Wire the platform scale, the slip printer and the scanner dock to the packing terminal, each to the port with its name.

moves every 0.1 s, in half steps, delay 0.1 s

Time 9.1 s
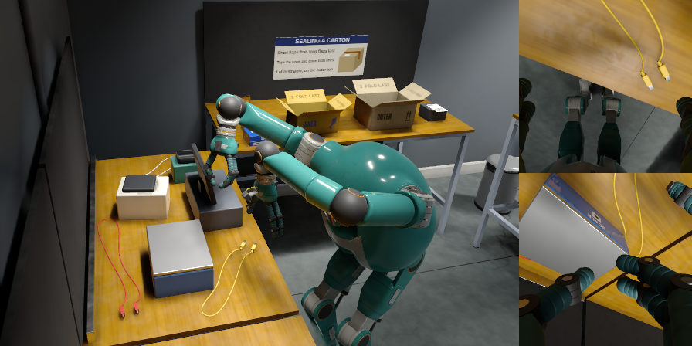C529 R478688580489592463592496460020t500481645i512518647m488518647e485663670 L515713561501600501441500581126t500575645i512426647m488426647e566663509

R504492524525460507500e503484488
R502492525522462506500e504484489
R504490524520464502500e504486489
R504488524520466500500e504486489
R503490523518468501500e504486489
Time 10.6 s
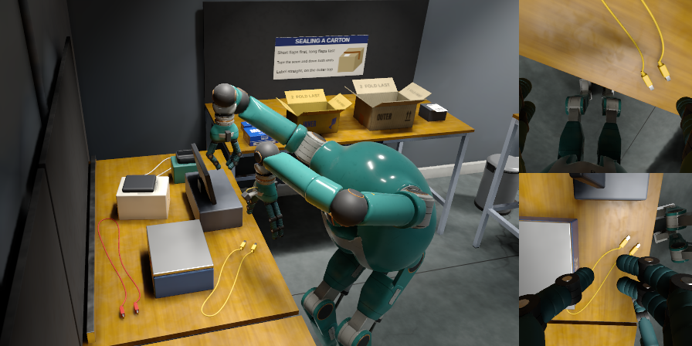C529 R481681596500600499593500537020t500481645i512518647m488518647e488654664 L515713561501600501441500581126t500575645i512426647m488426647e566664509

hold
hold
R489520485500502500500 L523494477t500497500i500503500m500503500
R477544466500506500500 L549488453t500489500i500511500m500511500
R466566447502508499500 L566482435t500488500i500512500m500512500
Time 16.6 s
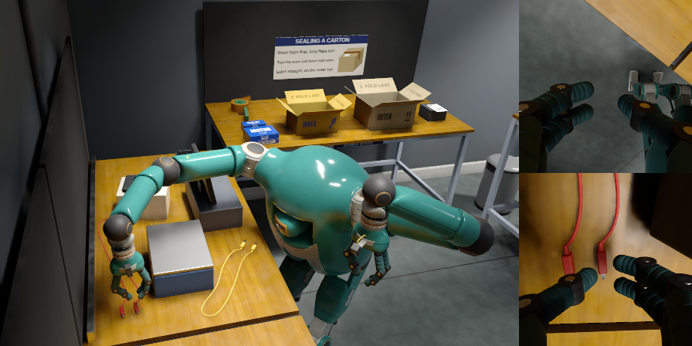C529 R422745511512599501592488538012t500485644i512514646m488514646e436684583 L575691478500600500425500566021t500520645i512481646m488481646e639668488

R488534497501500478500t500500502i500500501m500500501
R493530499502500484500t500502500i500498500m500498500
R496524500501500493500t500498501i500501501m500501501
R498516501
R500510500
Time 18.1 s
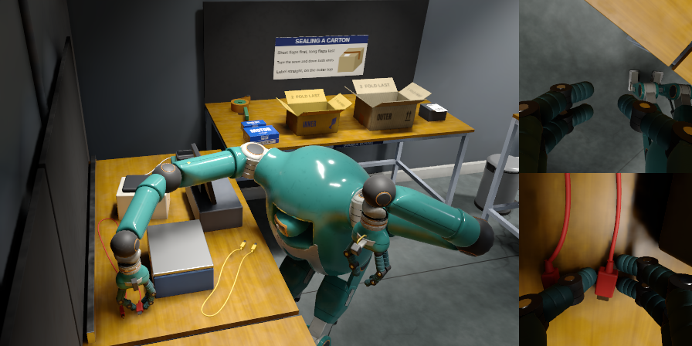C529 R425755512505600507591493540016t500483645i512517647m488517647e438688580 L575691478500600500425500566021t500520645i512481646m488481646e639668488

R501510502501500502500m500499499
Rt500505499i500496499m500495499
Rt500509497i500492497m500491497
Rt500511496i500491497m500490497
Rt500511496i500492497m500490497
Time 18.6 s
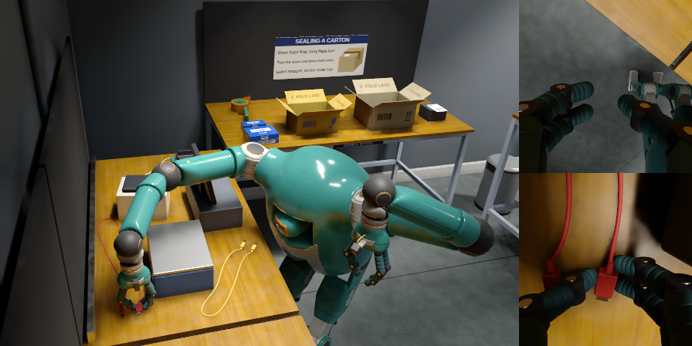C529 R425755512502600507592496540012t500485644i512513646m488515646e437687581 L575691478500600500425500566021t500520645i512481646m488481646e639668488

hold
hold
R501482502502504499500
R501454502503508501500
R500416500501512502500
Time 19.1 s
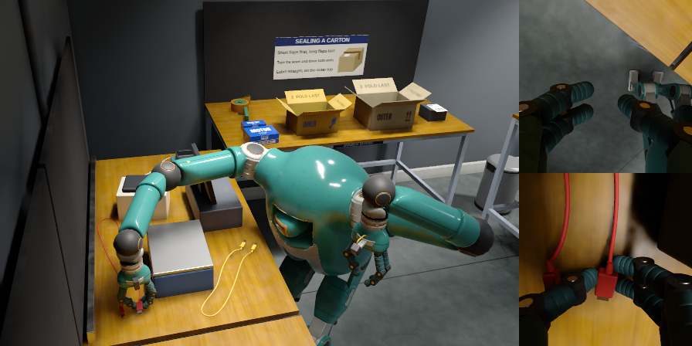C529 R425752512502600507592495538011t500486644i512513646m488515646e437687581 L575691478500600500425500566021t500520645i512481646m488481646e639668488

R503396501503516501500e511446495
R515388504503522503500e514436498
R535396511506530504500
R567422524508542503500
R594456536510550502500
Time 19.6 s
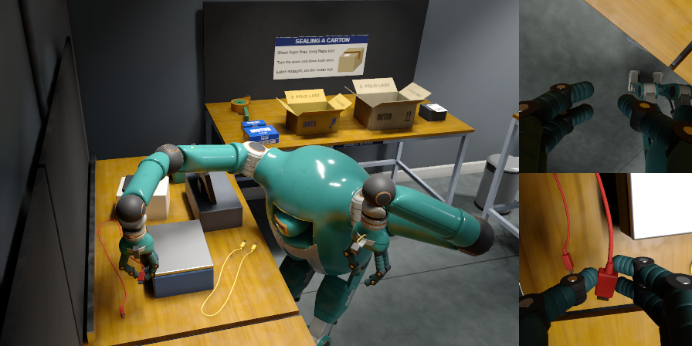C529 R431725514502599510599496516011t500486644i512513646m488515647e440673581 L575691478500600500425500566021t500520645i512481646m488481646e639668488

R605470542511554504500e498464525
R608478543512556503500e502466521
R611482541512556502500e504470515
R609484540510554502500e506472513
R599486538509550501500e508474508
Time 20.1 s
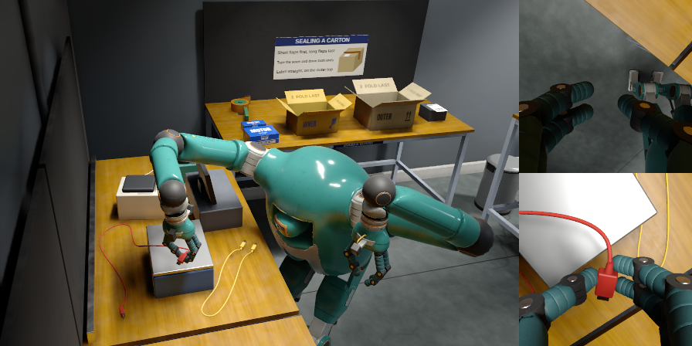C529 R460717526507598518594499466011t500486644i512513646m488515647e439663588 L575691478500600500425500566021t500520645i512481646m488481646e639668488

R583488532509542501500e509478505
R565490524506534499500e509482501
R545494518504524500500e505488502
R524496509504512498500e503494501
hold
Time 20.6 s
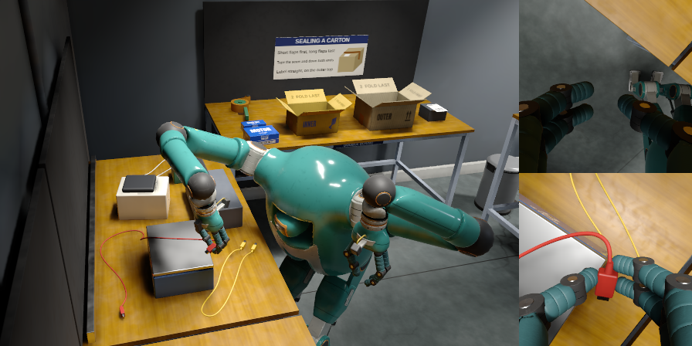C529 R479714533512597521578503438011t500486644i512513646m488515647e442657589 L575691478500600500425500566021t500520645i512481646m488481646e639668488

hold
R500502500
hold
B499498496
B498493490
B496488484
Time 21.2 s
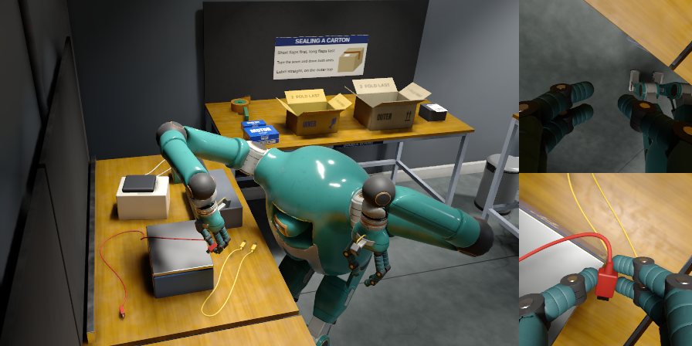C529 R479715534513597521578503437011t500486644i512513646m488515647e441657590 L575691478500600500425500566021t500520645i512481646m488481646e638668488

B495483478
B494479471
B492476465
B491472461
B490469457
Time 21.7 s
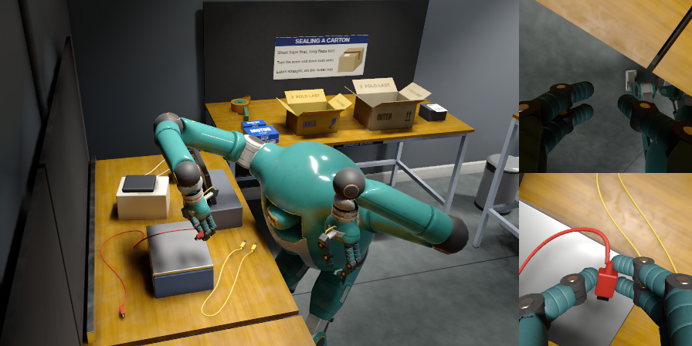C529 R467715551515597520571503430011t500486644i512513646m488515647e435657610 L557691486500600500432500573021t500520645i512481646m488481646e622668491

B489467454
B489465451
B489464451
B488465451
B488465450
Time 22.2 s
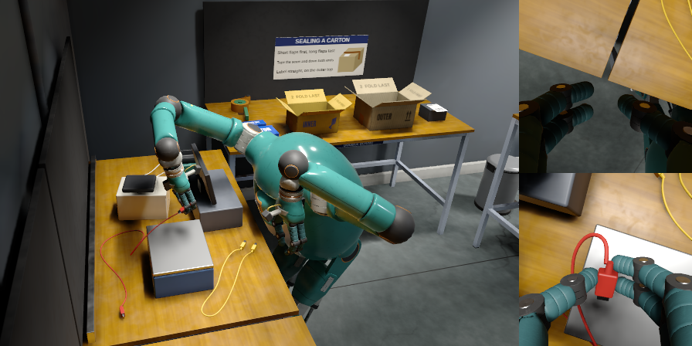C529 R450715586519597517558503418011t500486644i512513646m488515647e429657650 L527691506500600500446500584021t500520645i512481646m488481646e591668499

B489466452
B490468455
B491471459
B491473463
B492476467
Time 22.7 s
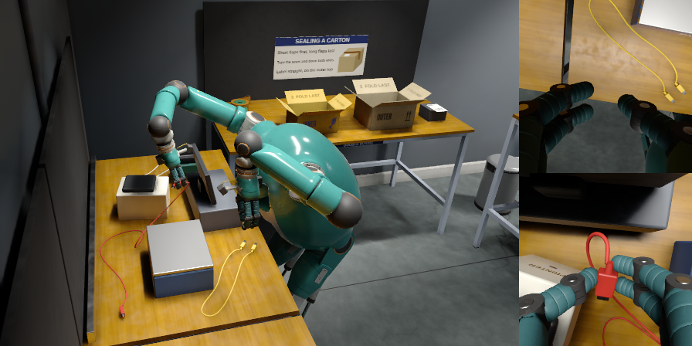C529 R439715624521597513542503409011t500486644i512513646m488515647e430657690 L500691532500600500462500592021t500520645i512481646m488481646e562668513

B494480472
B496485478
B497490485
B498494492
hold
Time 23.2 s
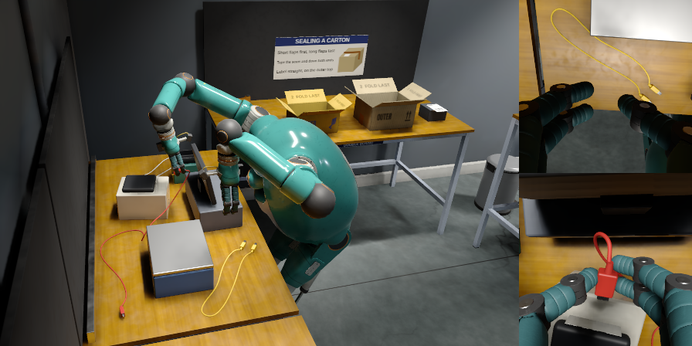C529 R436715645523597511533503406011t500486644i512513646m488515647e434657712 L488691547500600500471500596021t500520645i512481646m488481646e548668522

hold
hold
hold
hold
hold
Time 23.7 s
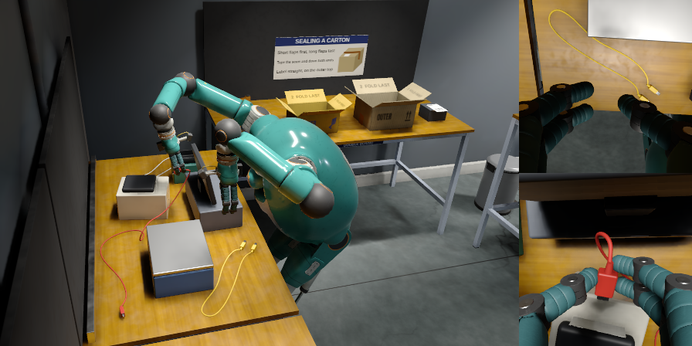C529 R436715646523597511533503406011t500486644i512513646m488515647e434657713 L488691548500600500471500596021t500520645i512481646m488481646e548668523

hold
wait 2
R497498523 L477508532
R491494550 L455516563499502503500
R484492574 L444522578499504503500
R486490589e515498581 L444526583499506503500
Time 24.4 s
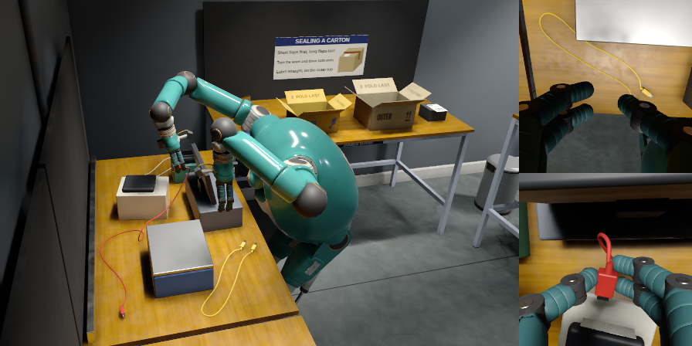C529 R436714651522597511533503406011t500486644i512513646m488515647e434657718 L483693554499600499472500596021t500520645i512481646m488481646e541667523

R485488591e520498583 L446530588500506504500
R486488589e523502579 L451530593500504504500
R488492573 L455530598502504504500
R492494551 L456532601502506504500e408492535
R495496528 L455532604500506504500e407492542
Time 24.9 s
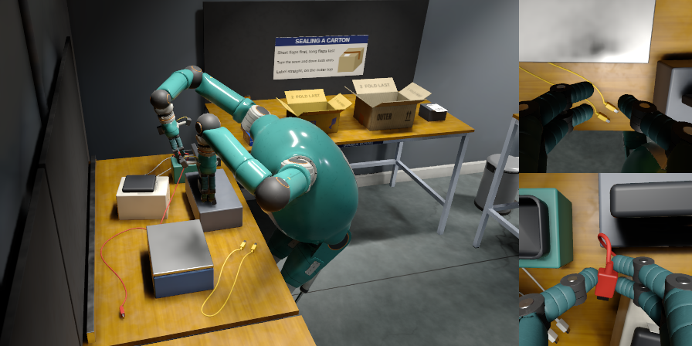C529 R432711674522597510533502406011t500486644i512513646m488515647e440658739 L468701579497600498476501597021t500520645i512481646m488481646e516667527

L453530603500506504500e405496552
L448532603502506504500
L445532600500504504500
L442536597500504504500
L443536594501506506500
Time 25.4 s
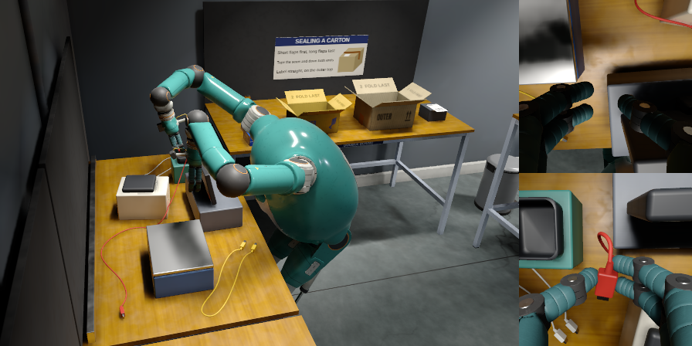C529 R431711678522597511533503406011t500486644i512513646m488515647e441658742 L454710607493600498481501598021t500520645i512481646m488481646e489666543

L449540598501506506500e435508578
L456540600500506504500
L459542598500506504500
L460544594502506506500
L462544579502504506500
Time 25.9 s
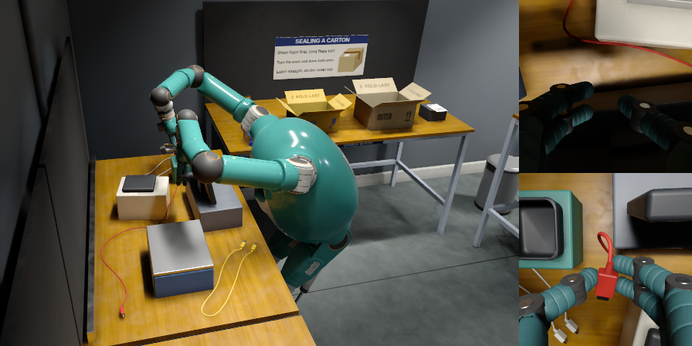C529 R431711678522597511533503406011t500486644i512513646m488515647e441658742 L440721635490599498487501599021t500520645i512481646m488481646e470670567

L467546566500504504500
L479540542
L487532521501502502500
L485532504
L478532499501502502500
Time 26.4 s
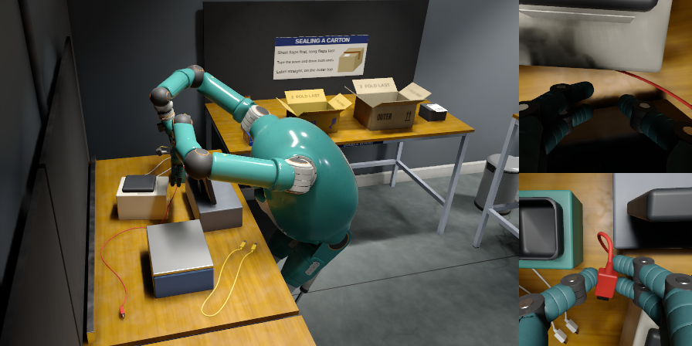C529 R431711678522597511533503406011t500486644i512513646m488515647e441658742 L432732650487599498490501599021t500520645i512481646m488481646e463676581

L466522497
L456510495
L445506493
L441504490
L468500492i500497502
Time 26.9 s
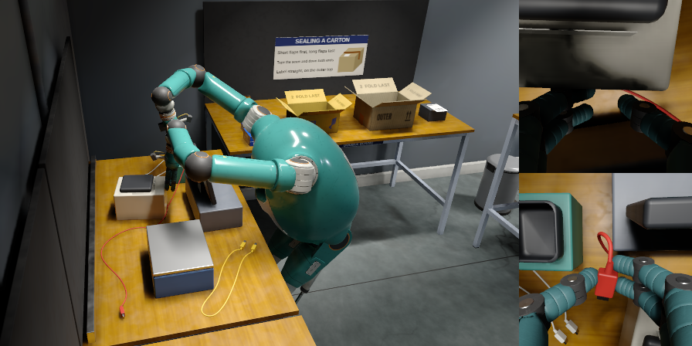C529 R432711678522597511533503406011t500486644i512513646m488515647e441658742 L426737650488599498490501600021t500520645i512483645m488481646e462679584

L498492494
L511478495i500495502
L510464498i500495502
L504458500i500499500
L498464501
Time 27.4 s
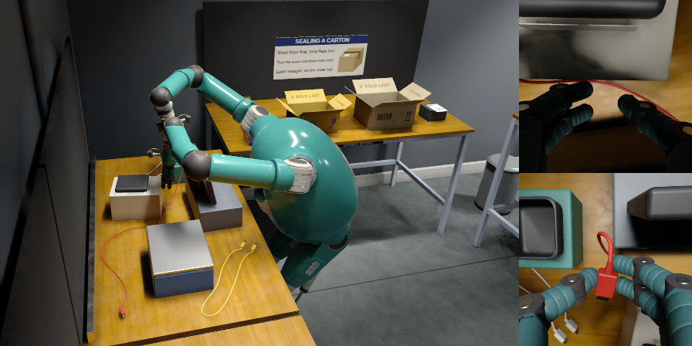C529 R431711678522597511533503406011t500486644i512513646m488515647e440658742 L424732649486599498490500600022t500520645i512480647m488481646e463677583

L497478499i500501499
hold
hold
hold
hold
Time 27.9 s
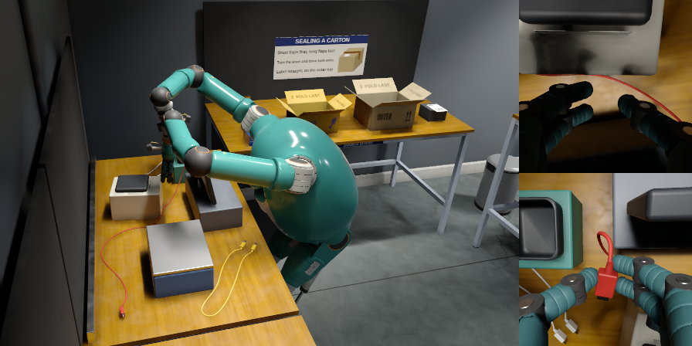C529 R431711678522597511533503406011t500486644i512513646m488515647e441658742 L424727649486599498491500600022t500520645i512481647m488481646e463674583

hold
hold
L478490494500508500500
L451480488499518503500
L428470483499526503500
R500500496 L410462478497534503500
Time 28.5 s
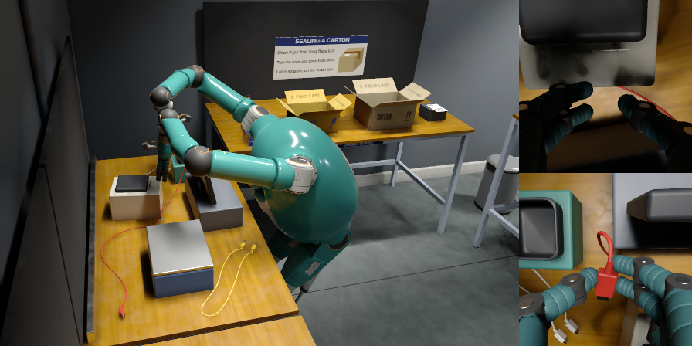C529 R431711678522597511533503406011t500486644i512513646m488515647e441658742 L419725648486599499497500600022t500520645i512481646m488481646e463674584

R499500478499500503500 L402458475497538503500
R500502454499500507500 L402462475497538503500
R500502428498500510500 L419476478497534503500
R501504410497498512500e484484426 L441492484497526503500
R499508400496498517500 L468508492499516503500
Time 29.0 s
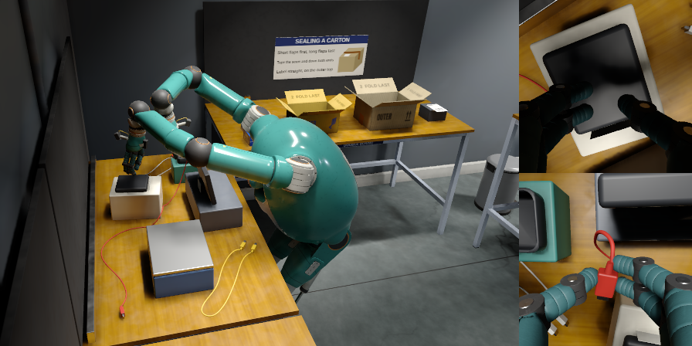C529 R431711668518598510533504406011t500486644i512513646m488515647e438657734 L394716641484599503530502595022t500520645i512481646m488481646e462673597

R499514400496500517500 L488520498499510503500
R502536428497500512500 L497536499499506503500
R500560461e489516465 L502544499501504502500
R501570487 L503538501
R501570497 L505526502
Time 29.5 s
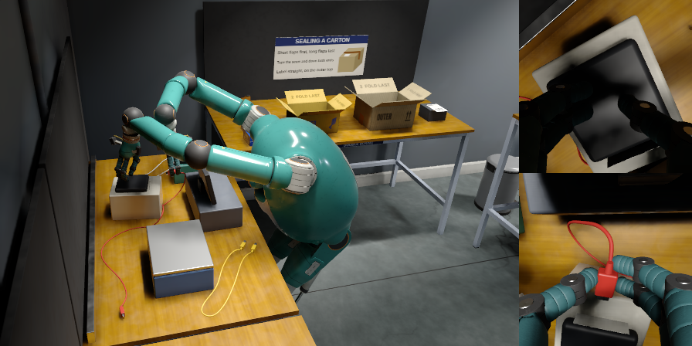C529 R431719647507599508533505406011t500486644i512513646m488515647e434657716 L390722640483598504539503592022t500520645i512481646m488481646e461677598

R500566500 L503518501
R501562502499500503500 L503518501m500500501
R501556502498500505500e493518499 Lt500501501
R500550500499500507500e496510495 Lt500502501
R500542500499500509500
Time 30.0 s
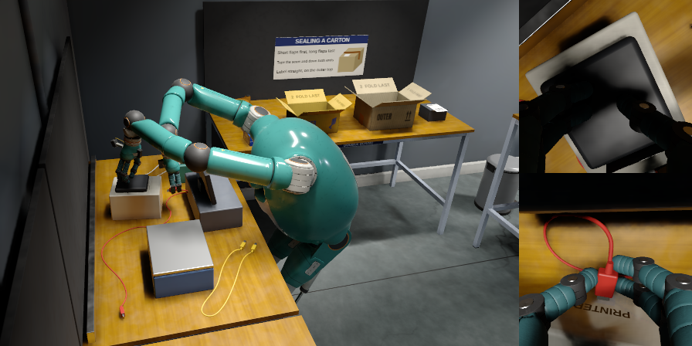C529 R431737646505600508533506406011t500486644i512513646m488515647e431665715 L390724640482598504539503592021t500519645i512481646m488481646e461678596

R500536500499498507500
R500522500 Lm500501502
R500506500499500503500 Lt500503501
hold
Lt500503501
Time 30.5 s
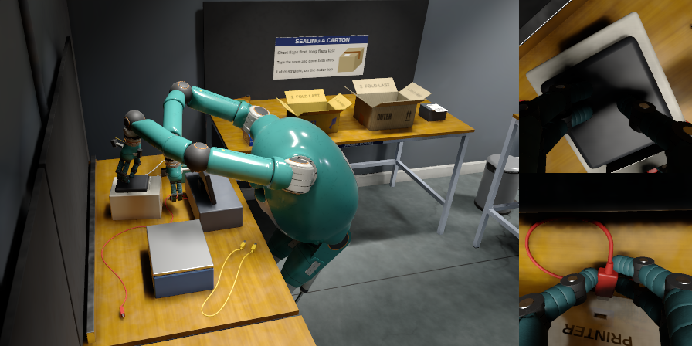C529 R431745646499600507533507406011t500486644i512513646m488515647e430667714 L390724640482598504539504592021t500519645i512481646m488481646e461678596

hold
hold
R497500499 Lt500503502
R496500500 Lm500499502
hold
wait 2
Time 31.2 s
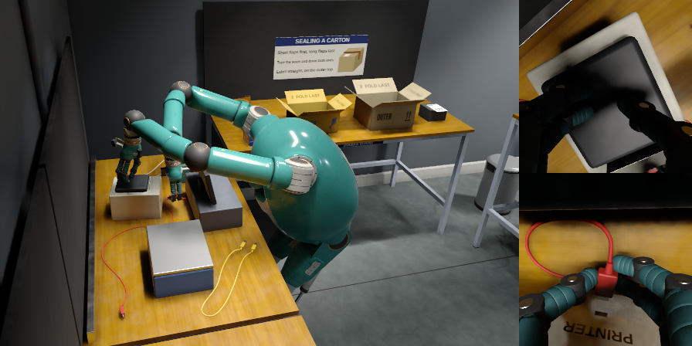C529 R431745646499600507533507406011t500486644i512513646m488515647e430667714 L390723640482598504539504592021t500519646i512481646m488481647e461677597

R496504500499500507500
R493506499497500514500 Lt500504501
R490506498496500521500
R488506497497500523500 Lm500499501
R487506495497500519500
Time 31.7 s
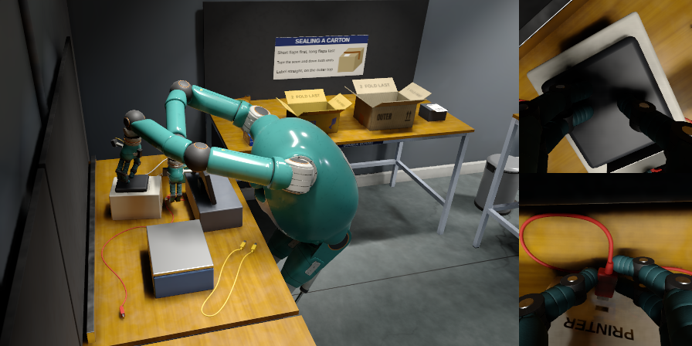C529 R429746646487599505531509405011t500486644i512513646m488515647e431666714 L390723640482598504539504592021t500520646i512481646m488481647e461677596

R486504497498500512500
R487502499498500505500 Lm500498501
R487502499
R488502498500500500500
R490500498 Lt500505500
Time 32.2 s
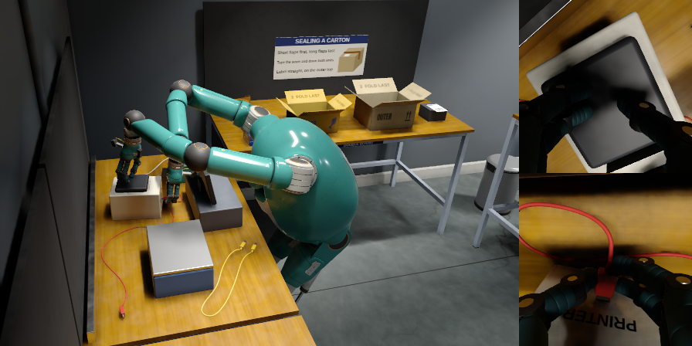C529 R425747645480598503531510405011t500486644i512513646m488515647e431665713 L390724640482598504539504592021t500519646i512481646m488481646e461677596

hold
Lt500505501
hold
Lt500496499i500505499m500504500
R493500499t500514494i500490496m500487495 Lt500487495i500511496m500510497
R487500499t500523488i500482492m500480491 Lt500479491i500516494m500516494
R478500499t500529483i500477489m500475488 Lt500485494i500511496m500513496
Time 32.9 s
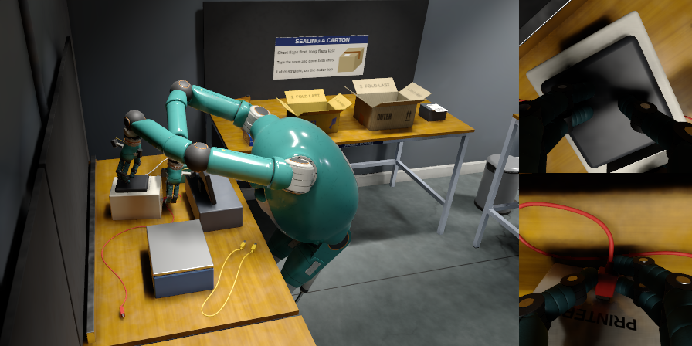C529 R425747645480598504531510405011t500486644i512513646m488515647e431665713 L390724640482598504539504592016t500517644i512485645m488483645e461678596

R473500498e501498497 Lt500510505i500491503m500492504
R468498496 Li500487505m500484507
R465500495 Lm500482507
R468500496 Lt500510503m500483505
R475500498 Lt500509503m500485505
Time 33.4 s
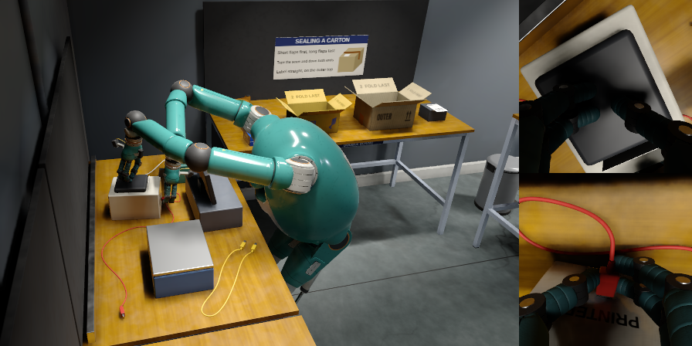C529 R423747645480598504531510406009t500488643i512513645m488515646e431666713 L391724641482598504539503592013t500515644i512483646m488486645e461678596

R497502499500500500500 L496504500500500500500m500485505
Lt500508502
Lt500505501m500489503
hold
Lt500501500m500492502
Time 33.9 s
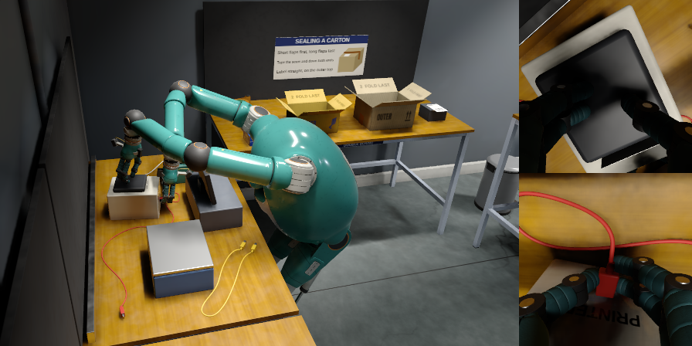C529 R422747645480598504531510405009t500488644i512512645m488515646e431666713 L390723641482598504540504592027t500524646i512481647m488478648e461677597

Lt500499500m500493502
L499508498m500494502
L499506503t500498500m500495502
L499504503t500498499m500495501
R502502499 L498502501t500497499m500497501
Lm500498500
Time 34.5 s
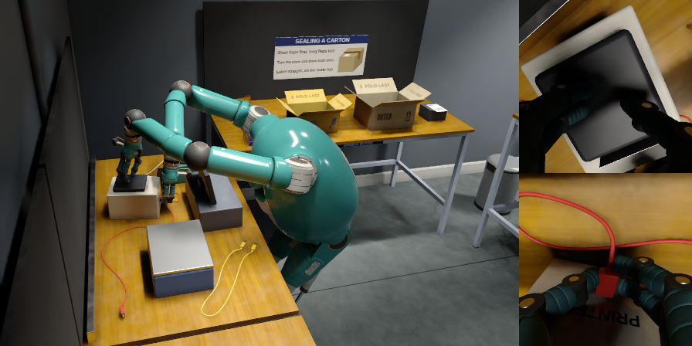C529 R422747645480598504531510405009t500488644i512512645m488514646e431666713 L390723642482598504540504592026t500522646i512481647m488476648e461677597

L500502500m500499500
Lm500501500
hold
L500500500m500502500
Rt500522488i500483492m500480491 L500494500m500503499
Rt500507497i500495498m500493497 L500488504m500504499
R499502498t500493501i500507501m500505500 L500480504
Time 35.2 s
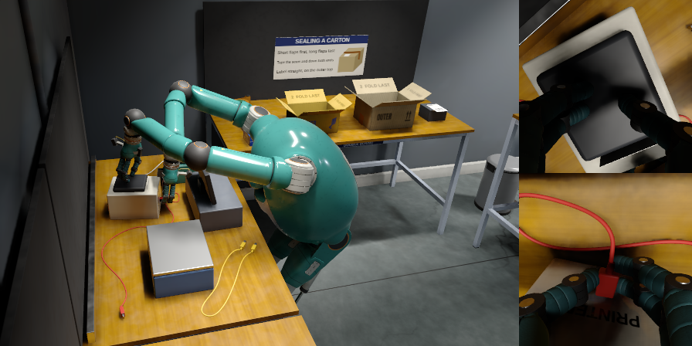C529 R422747645480598504531510405009t500488644i512513645m488515646e431666713 L390722642482598504539503592024t500520645i512481647m488478647e461677598

Rt500490502i500509501m500507500 L501476502
R500502500t500489502i500510501m500508500 L502472499
Rt500493501i500505500m500505500 L502466499
R503488501t500498500m500501500 L504458498499498498500
R504470500t500501500 L507450495499494498500
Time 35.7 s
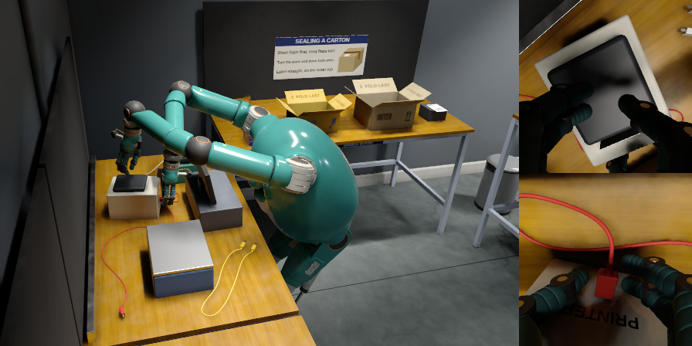C529 R422747645481598504531510406029t500476646i512522646m488522646e431666713 L391714642482598504539503592022t500520645i512481647m488480647e462673600

R504454500 L525444476501490497500
R504442500 L549442451500484496500
R501432497e515466509 L566456430500482496500
R496424500e517464508 L579472420500484496500
R487418501502498499500e517466510 L585486418502484495500
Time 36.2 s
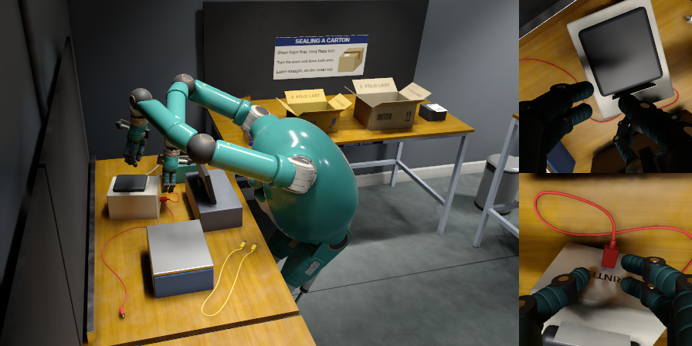C529 R423731645480598503531509406028t500477646i512522646m488522646e433659715 L403701630485599502528502596022t500520645i512481647m488480647e465665587

R479416507501496497500t500503500i500499500m500498500e516470513 L585490418502482495500
R465436526500484496500t500503499m500499500 L584492416501484493500
R452464551501470491500t500512496i500491498m500491498 L584490416501484493500
R450488561501466491500t500502500i500496500m500498500 L584492416501484493500e564494411
R456498554499470492500t500510497i500493498m500492498 L584490416499484494500e578478419
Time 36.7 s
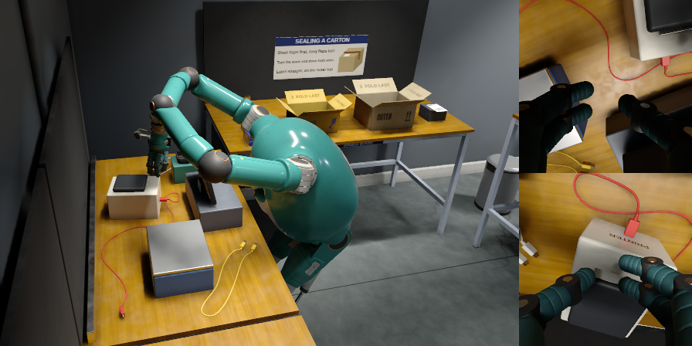C529 R414715653485599501547508412016t500484644i512518645m488517646e436655723 L427698607488599501512500599022t500520645i512481647m488480647e478664557

R469502539499476494500t500496502i500501501m500502501 L586490415499484494500e583482425
R478500529500482496500m500502501 L586490415502482495500e585494429
R487500516501490497500 L584492416502482495500e585504435
L584490416501484493500e588506442
R500502500 L584490416499484494500e594504451
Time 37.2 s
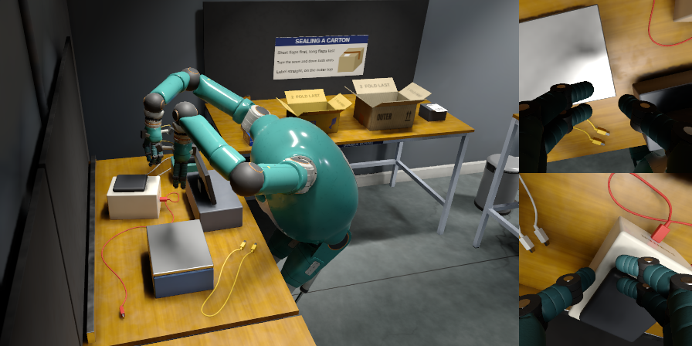C529 R407715661489599498561505421019t500482645i512517646m488518646e437658733 L451695584492600500496499600022t500520645i512481647m488480647e501662536

L584490416499484494500
L584490416499484494500
L584490416500484496500
L582490417500484496500
L579490420501484493500
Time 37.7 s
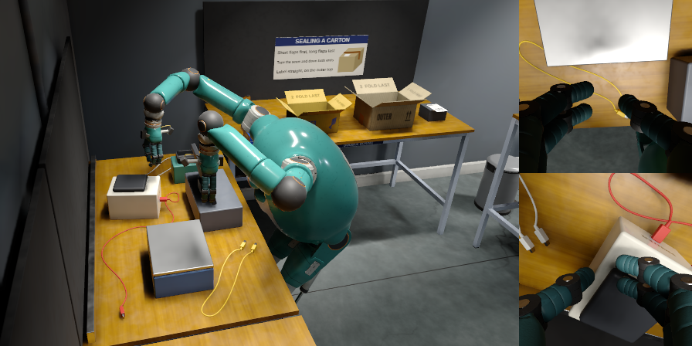C529 R407715661489599498561505421019t500481645i512517646m488518646e437659733 L474692562496600500480499598022t500520645i512481647m488480647e529665525

L569490433500486496500
L551494447499490498500
L529500470
L509502490499498498500
hold
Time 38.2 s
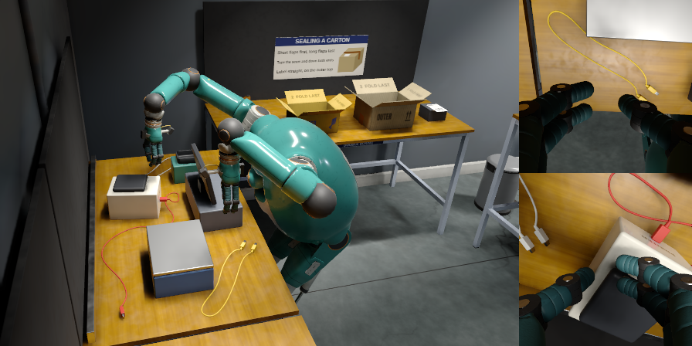C529 R407715661489599498561506421019t500481645i512517646m488518646e437659733 L489691548498600500471499596022t500520645i512481647m488480647e549668523

L498500501
hold
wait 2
R503500501
hold
hold
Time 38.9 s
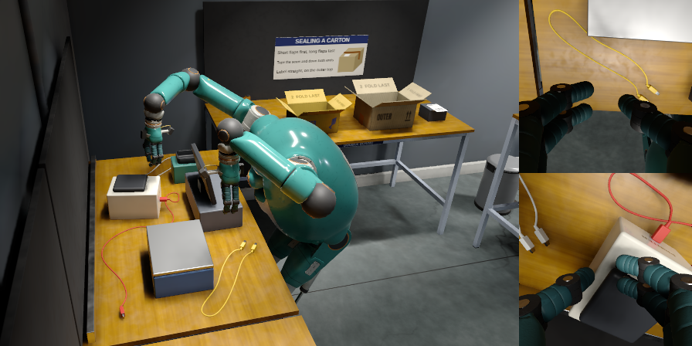C529 R407715661489599498561506421019t500481645i512517646m488518646e437659733 L489691548499600500471500596022t500520645i512481647m488480647e549668523

hold
B500501501
B500503505
B502507512
B503512519
B504516526
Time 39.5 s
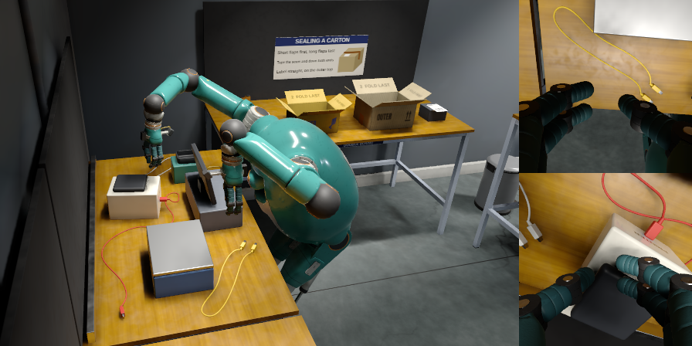C529 R408715656489599498563505423019t500481645i512517646m488518646e436659730 L492690545499600500469500595022t500520645i512481647m488480647e552668522

B504520532
B505524538
B506528543
B507530548
B507532552
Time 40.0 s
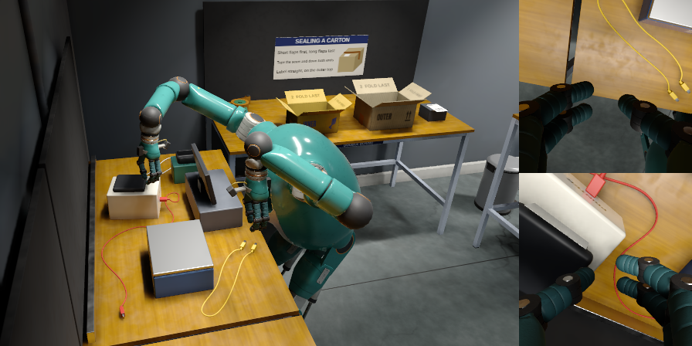C529 R411715623489599496573505432019t500481645i512517646m488518646e429659703 L510691525499600500456500590022t500520645i512481647m488480647e571668512

B507534555
B507536558
B507537559
B507538560
B507537559
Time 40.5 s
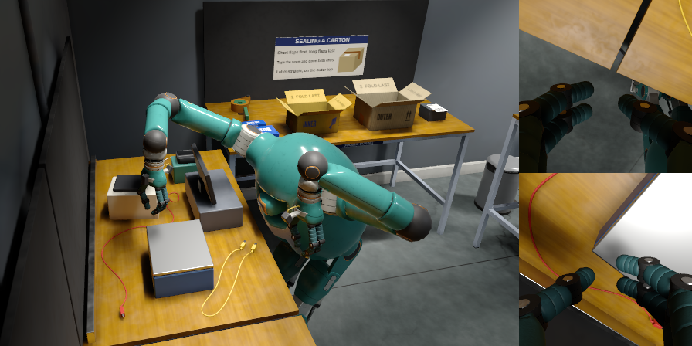C529 R426715575490599494586506450019t500481645i512517646m488518646e426659657 L544691500499600499437500578022t500520645i512481647m488480647e606668501

B507537559
B507536558
B507534556
B507532551
B506530547
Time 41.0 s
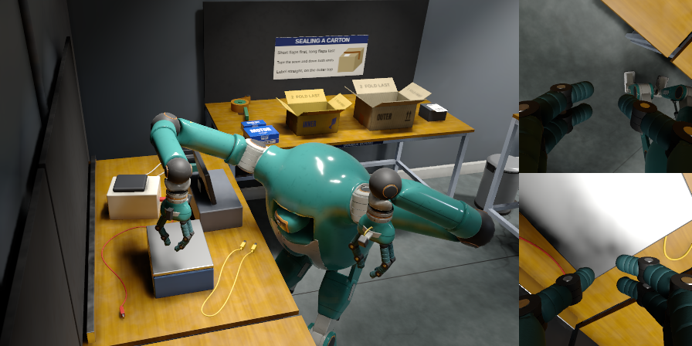C529 R452715531492599492595506470019t500481645i512517646m488518646e433659610 L583691484499600499421500562022t500520645i512481647m488480647e643668498

B506527543
B505523538
B504519531
B504516525
B503512519
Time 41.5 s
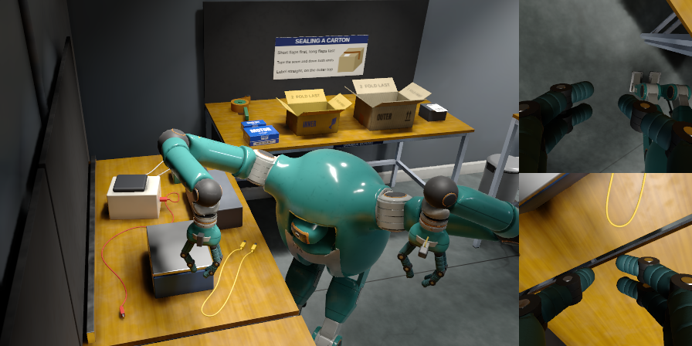C529 R473715505493599491599506485019t500481645i512517646m488518646e444659579 L610691478499600499413500550022t500520645i512481647m488480647e670668502

B502507512
B501503505
hold
hold
hold
